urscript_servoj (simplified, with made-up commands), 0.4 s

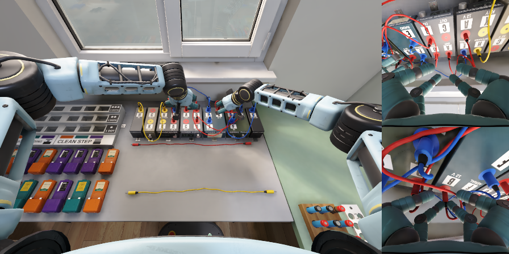R joints 80 35 -100 70 84 -41 -78, 651 -156 97, 43 28 -86, -47 88 6, 32, tips 19 -24 109, 19 25 109, -19 10 132, -19 -8 131. L joints 101 21 -110 92 72 -60 -21, 576 27 197, 47 -9 -88, 17 98 -1, 32, tips 19 24 109, 19 -24 109, -19 -16 131, -19 16 131. Torso joints 724. Base. Head 0 53. Camera 128 -1 636, 60 0 -80, 0 -100 0
right: servoj([1.3879, 0.6033, -1.7523, 1.2271, 1.4676, -0.7102, -1.3673])
right: rq_move(181)
right: set_thumb([0.019, -0.024, 0.109])
right: set_index([0.019, 0.025, 0.109])
right: set_middle([-0.019, 0.010, 0.132])
right: set_ring([-0.019, -0.008, 0.131])
left: servoj([1.7590, 0.3636, -1.9228, 1.6035, 1.2592, -1.0442, -0.3628])
left: rq_move(182)
left: set_thumb([0.019, 0.024, 0.109])
left: set_index([0.019, -0.024, 0.109])
left: set_middle([-0.019, -0.016, 0.131])
left: set_ring([-0.019, 0.016, 0.131])
set_torso([0.724])
set_base([0.000, 0.000, 0.0000])
set_head([0.0005, 0.9250])

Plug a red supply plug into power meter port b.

right: servoj([1.3803, 0.5999, -1.7524, 1.2193, 1.4693, -0.7076, -1.3730])
right: rq_move(183)
right: set_index([0.019, 0.024, 0.109])
right: set_middle([-0.021, 0.004, 0.130])
right: set_ring([-0.019, -0.002, 0.129])
left: servoj([1.7578, 0.3621, -1.9226, 1.5998, 1.2606, -1.0436, -0.3654])
left: set_middle([-0.019, -0.015, 0.131])
left: set_ring([-0.019, 0.016, 0.130])
